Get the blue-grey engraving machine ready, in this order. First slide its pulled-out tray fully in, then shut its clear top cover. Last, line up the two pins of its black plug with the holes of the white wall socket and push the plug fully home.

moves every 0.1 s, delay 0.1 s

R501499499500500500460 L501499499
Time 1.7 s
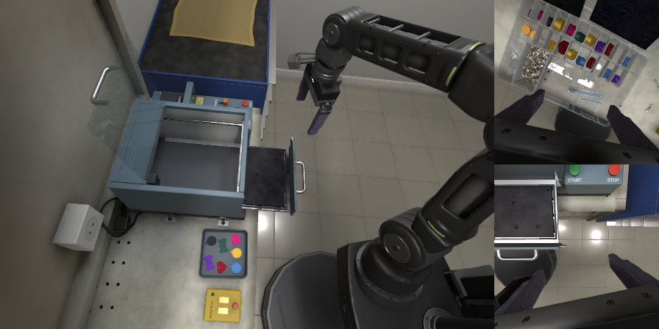C562 R555648368500600500483500599110e600561299 L499648161500600500483500599110e583570167

R504501496500501500460
R508505490499502500460
R514511479498504501500
R521517468497506501460
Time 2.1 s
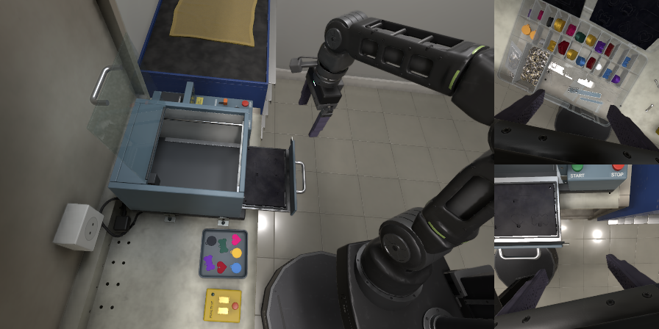C562 R557650365500600499485501599098e601561297 L499648161500600500483500599110e583570167

R525520462496507500460
R525523460495508500460
R519528460495508501460
R511533462497507502463e505499482
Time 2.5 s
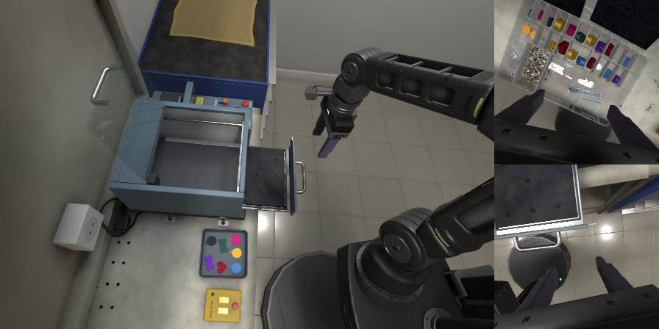C562 R567660348498600493497507600062e606559287 L499648161500600500483500599110e583570167

R503534466498505502500
R496532471498504503500 L501500500
R488523479499504504500
R481511490501503505500
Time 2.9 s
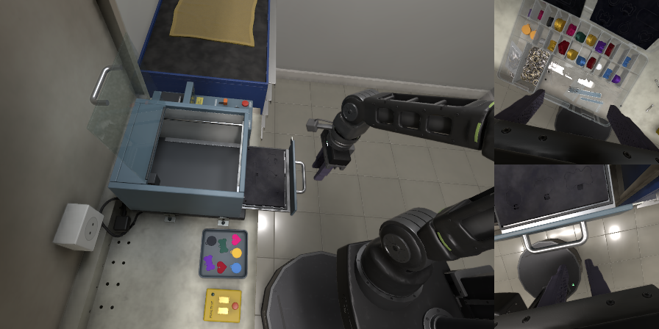C562 R567675334494599490504510599030e608559282 L499648161500600500483500599110e583570167

R474503497502501507500
R470500500502500508500
R464499502503500510500
R456498503504501512500
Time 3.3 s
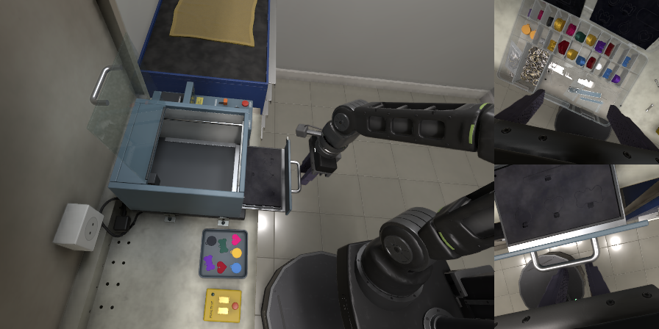C562 R555677333484598493505507600030e608559284 L499648161500600500483500599110e583570167

R454498503504501513500
R457497503503500512500e494501511
R465497503503500509500
R472498502503501506500
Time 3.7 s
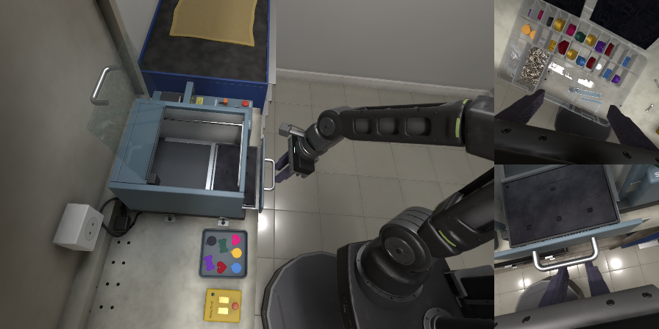C562 R535676334467594499505503600030e607560289 L499648161500600500483500599110e583570167

R480498501502500504500
R485498501501500502500
R489499501
R492499500
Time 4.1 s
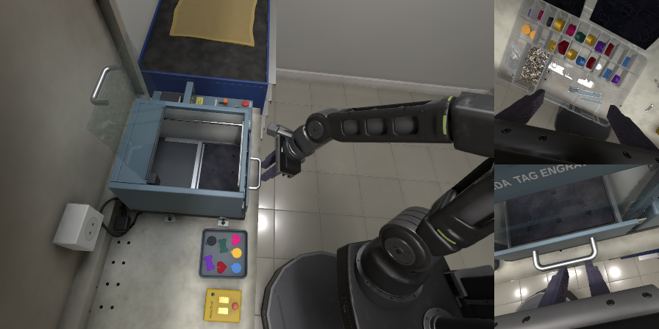C562 R526676335462593502505500600030e604560293 L499648161500600500483500599110e583570167

R495499499
hold
hold
R499499500
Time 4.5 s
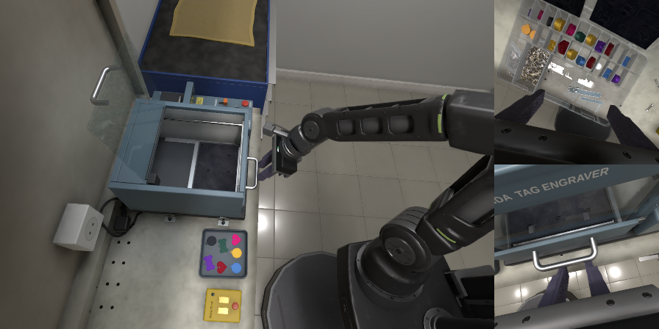C562 R524676335463593502506500600030e603560294 L499648161500600500483500599110e583570167

R499499500501500500540
R503496498501500501540
R508491496500500502540
R514480494500500504540
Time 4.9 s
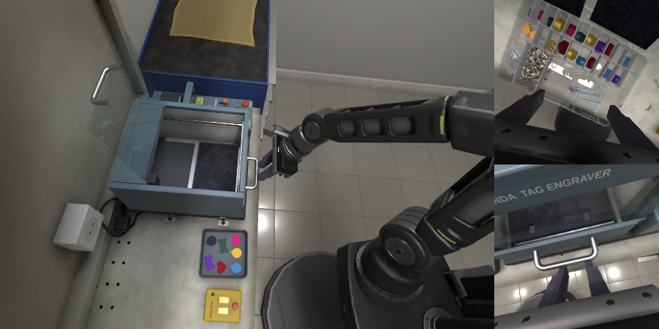C562 R525675334462592502505500600031e604560293 L499648161500600500483500599110e583570167

R519468493500500506540
R513457494500500507540
R501451497500500508540
R493449500500500508540e518504478
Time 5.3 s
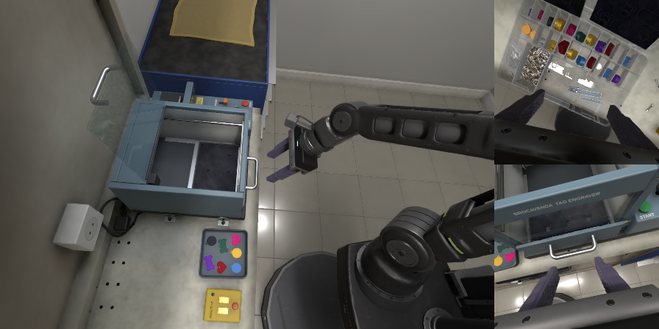C562 R530660332453588503505500600067e616560281 L499648161500600500483500599110e583570167

R491447501500500509538e514504482
R489448501500500509500e512504488
R485449501500500509500e509503494
R479452501500500508500e503501500
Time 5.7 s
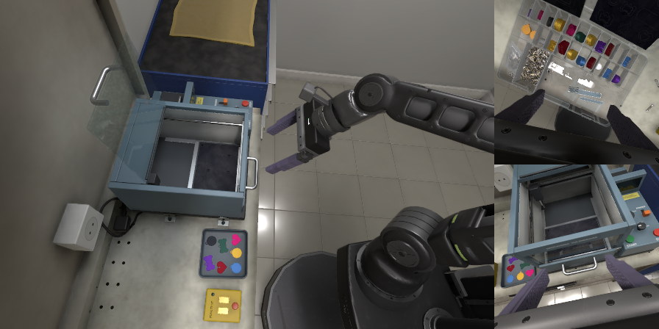C562 R525637332442581503506500600103e623562273 L499648161500600500483500599110e583570167

R473455501500500508500e497499505
R467459502500499508500e492497510
R462463502501499508500
R459467502500500508500
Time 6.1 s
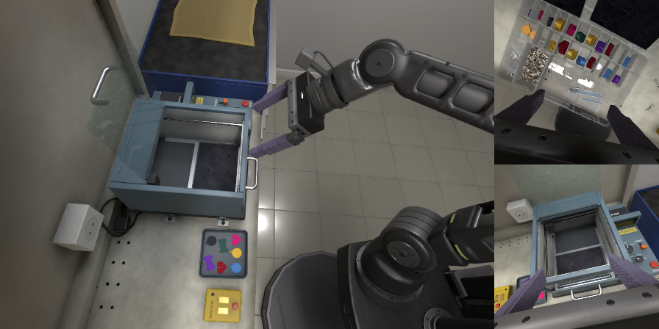C562 R512617333433574503505500600110e622561274 L499648161500600500483500599110e583570167

R458468502500500507500
R458469502501500507500
R458469502501501508500
R458468502500501508500
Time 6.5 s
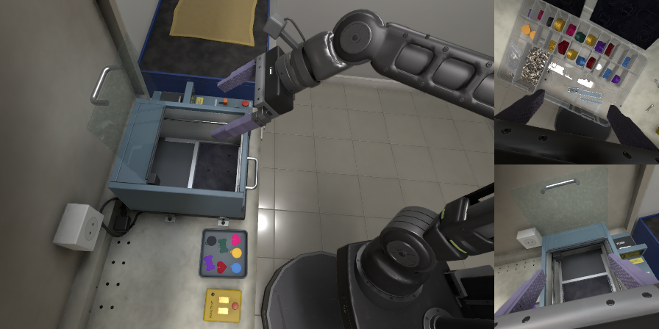C562 R492604334426567504505500600110e614560283 L499648161500600500483500599110e583570167

R459468503500500507500
R458469503501500508500
R458469502501500508500
R458469501501500507500
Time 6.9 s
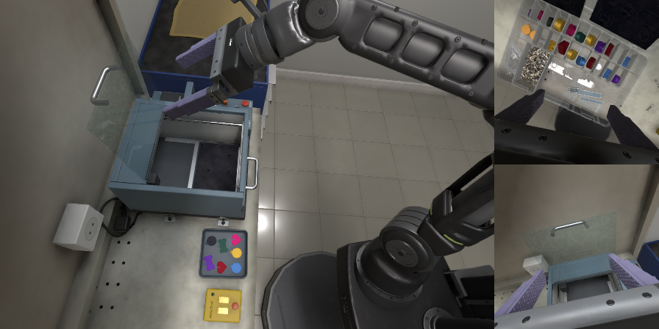C562 R473590335419559504505500600110e604560292 L499648161500600500483500599110e583570167

R457471502501500507500
R455481502500500507500
R453493502500500505500
R457505502
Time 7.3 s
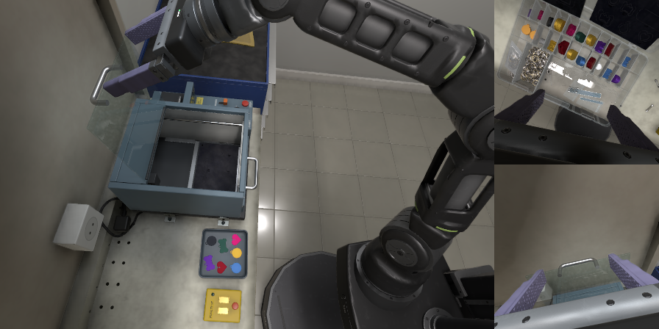C562 R453580336415552504505500600110e591564306 L499648161500600500483500599110e583570167

R465516501501500502500
R475518499
R484515499
R492509499
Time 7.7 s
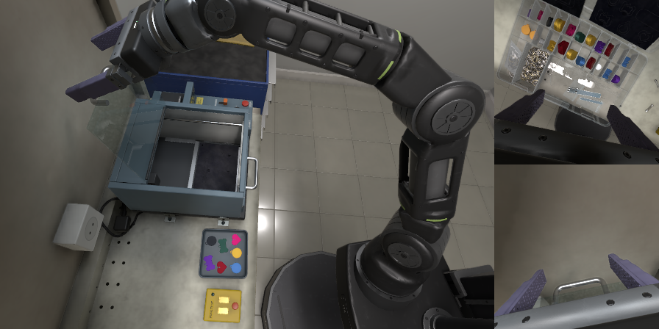C562 R438587337414550504505500600110e578572315 L499648161500600500483500599110e583570167

hold
hold
hold
hold
hold
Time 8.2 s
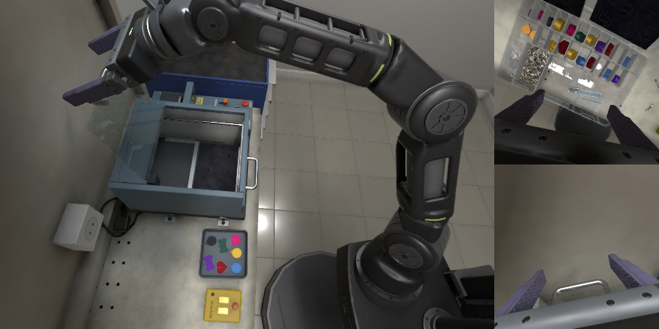C562 R437588337414550505505500600110e577573316 L499648161500600500483500599110e583570167

hold
R503498499
hold
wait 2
R502502499
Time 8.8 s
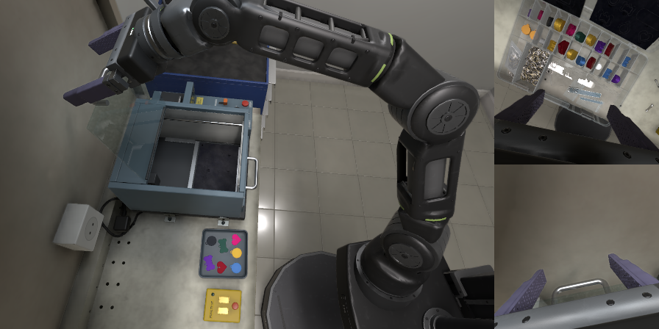C562 R437588337414550505505500600110e577573316 L499648161500600500483500599110e583570167

R504505498499500500500
R509504498499500499500
R515502498500500498500
R521502497500500496500
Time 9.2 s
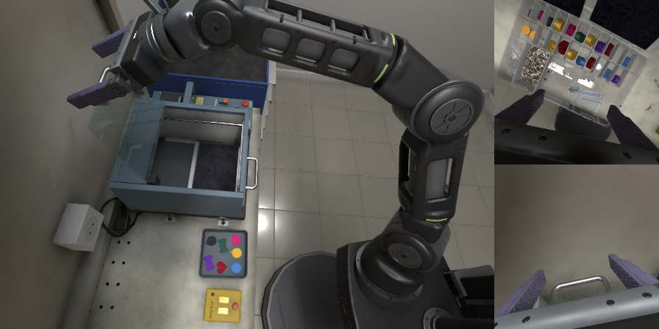C562 R439590337414550504505500600110e579572316 L499648161500600500483500599110e583570167

R525502497499500494500
R526504497499500494500
R526504497500500494500
R526505498500500494500
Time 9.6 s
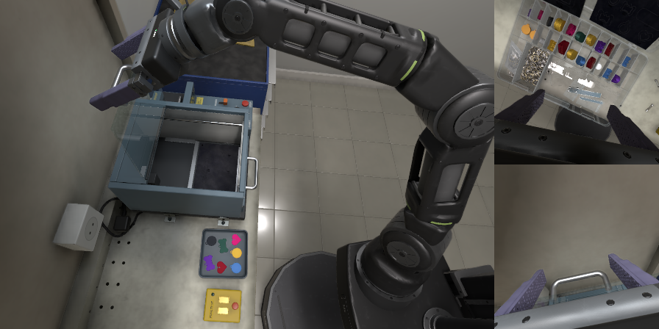C562 R448590336417556504505500600110e585568312 L499648161500600500483500599110e583570167

R526504499499500495500
R523504499499500495500
R518503499500500496500
R511502499
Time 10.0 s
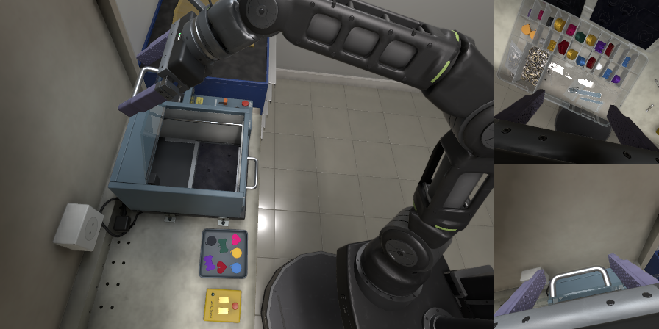C562 R459592335422563503505501600110e591565306 L499648161500600500483500599110e583570167

hold
hold
R501499499500500500480
hold
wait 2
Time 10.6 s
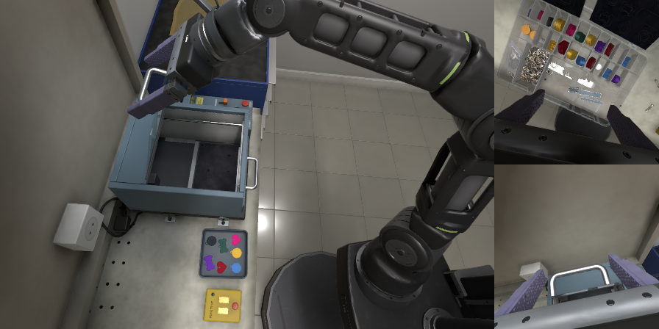C562 R461593335423564504505500600110e592564305 L499648161500600500483500599110e583570167

hold
hold
hold
hold
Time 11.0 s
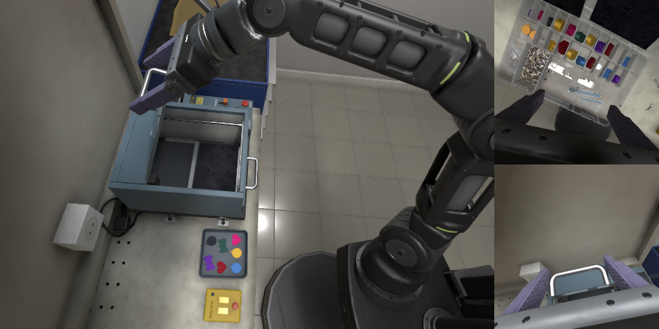C562 R461593335423564504505500600093e592564305 L499648161500600500483500599110e583570167

R502499499500500500496
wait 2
R509500499
R517502499500500501500e512493481
R529506498500500503500e521490470
R538511498500500504500
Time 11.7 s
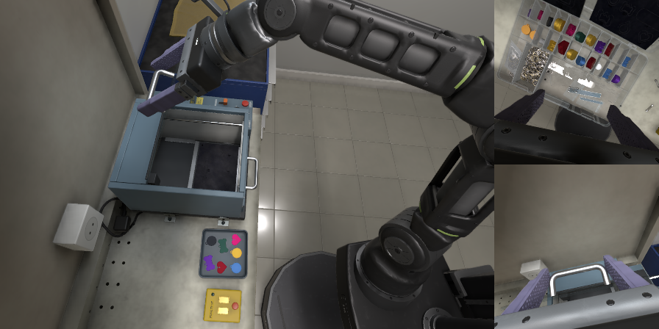C562 R466594335422563503505501600093e595562301 L499648161500600500483500599110e583570167

R541516498501501504500
R539521498501501503500
R536525498501501503500
R533529498501501503500
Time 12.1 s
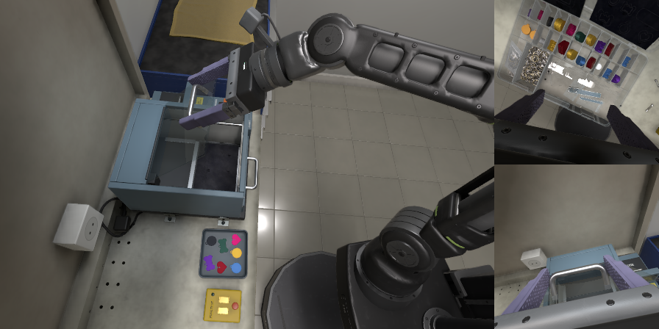C562 R482602334418557503505501600093e609560288 L499648161500600500483500599110e583570167

R529532498500501504500
R525534498500501504500
R519533498500500503500e516504505
R513529499500500502500e511504508
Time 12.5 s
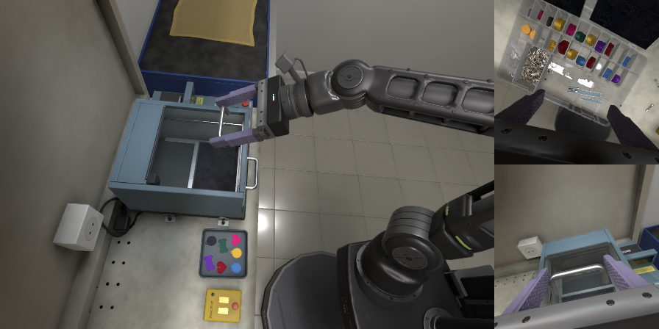C562 R494617333414551504505500600093e622562287 L499648161500600500483500599110e583570167

R508524499500500501500
R505519499500500501500
R503515499500500501500
R502512499500500501500
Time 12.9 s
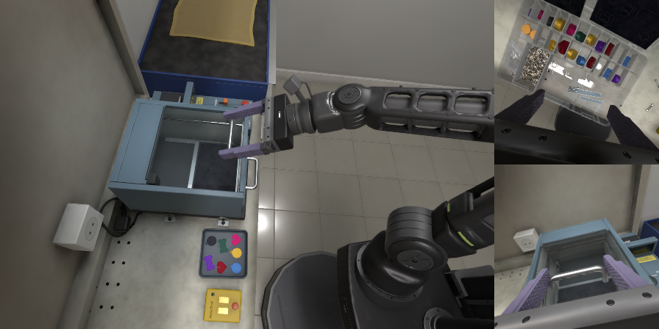C562 R498627333413548504505500600093e626564292 L499648161500600500483500599110e583570167

R501509499500500501500
R501507499
R500507499
R500506499
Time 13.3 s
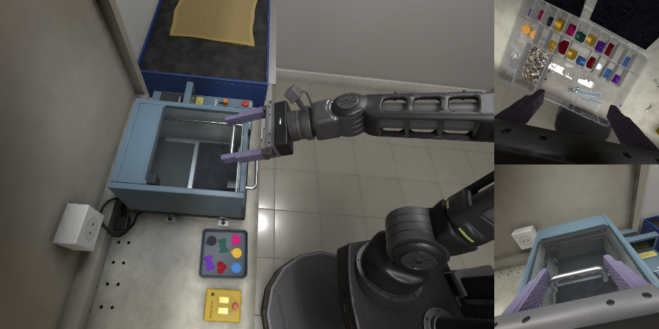C562 R499631333412547505505500600093e628565296 L499648161500600500483500599110e583570167

R499504499500500501500
R499504499
hold
hold
